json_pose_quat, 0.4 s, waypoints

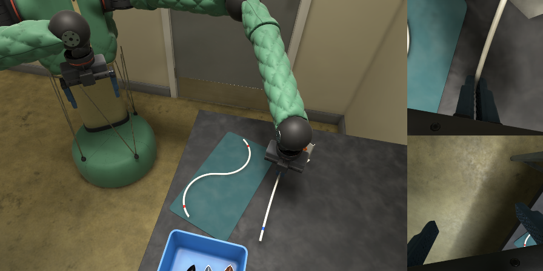R 641 29 255, 0 0 -100, 0 100 0, 110. L 972 488 55, -8 10 -99, 77 64 0, 5. Camera 1338 70 799, -61 26 -75, 40 92 0
{"right": {"position": [0.641, 0.029, 0.255], "rotation": [0.001, 0.000, -1.000, 0.001], "gripper": 0.110}, "left": {"position": [0.972, 0.488, 0.055], "rotation": [0.058, -0.423, -0.904, -0.028], "gripper": 0.005}}

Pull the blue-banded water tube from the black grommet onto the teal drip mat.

{"left": {"position": [1.025, 0.397, 0.153], "rotation": [-0.127, -0.463, -0.875, 0.066], "gripper": 0.000}}
